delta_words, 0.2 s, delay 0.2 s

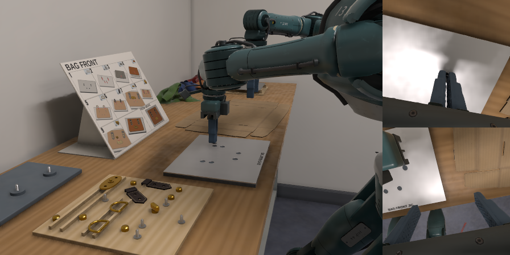R 189 205 1094, 0 100 0, 30 0 95, 92. L 63 334 1020, 0 100 0, 30 1 95, 5. Base. Camera 371, 0 28 96, 100 1 0

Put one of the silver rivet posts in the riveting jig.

R right 0 L down 8 near 1 tipaway 0 close 5 B500500500
